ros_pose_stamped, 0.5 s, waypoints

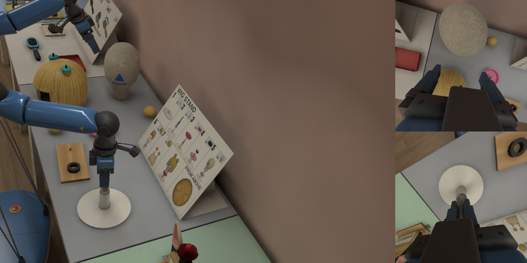R 465 -303 883, -1 0 -100, -1 100 0, 18. L 432 334 1033, 40 14 -91, 32 -95 0, 94. Base. Camera 424 -1248 1826, 25 76 -60, 97 -20 15
right_pose: {position: {x: 0.4650, y: -0.3025, z: 0.8834}, orientation: {x: 0.006, y: -1.000, z: 0.000, w: 0.005}}
right_gripper: {position: 0.0176}
left_pose: {position: {x: 0.4318, y: 0.3335, z: 1.0326}, orientation: {x: -0.964, y: -0.156, z: -0.213, w: 0.037}}
left_gripper: {position: 0.0940}
base: {forward: 0.0000, left: 0.0000, turn_left: 0.000}

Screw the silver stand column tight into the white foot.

right_pose: {position: {x: 0.4655, y: -0.3024, z: 0.8838}, orientation: {x: -0.017, y: -1.000, z: 0.000, w: 0.003}}
right_gripper: {position: 0.0505}
left_pose: {position: {x: 0.4327, y: 0.3328, z: 1.0325}, orientation: {x: -0.964, y: -0.156, z: -0.213, w: 0.037}}
base: {forward: 0.0001, left: 0.0000, turn_left: 0.000}
